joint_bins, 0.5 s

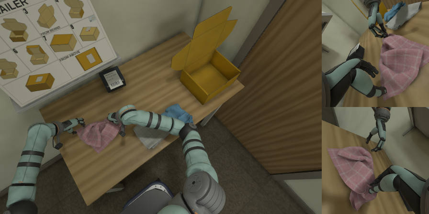R joints 47 39 -28 104 71 -91 44, 558 -144 57, 0 0 -100, 87 49 0, 0, tips 10 33 106, 15 44 106, 4 45 106. L joints 81 26 -57 48 116 -70 -29, 647 27 52, 1 -2 -100, -27 96 -2, 37, tips 13 -14 105, 18 -65 105, 3 -64 105. Torso joints 191. Base. Camera 196 -133 897, 32 -28 -91, -60 -80 3

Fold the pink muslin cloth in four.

128 128 128 128 128 128 128 0 128 128 128 128 128 128 128 128 128 122 116 134 108 132 124 100 118 128 128 128 128 128 128 128 128 128 128 128 128 128
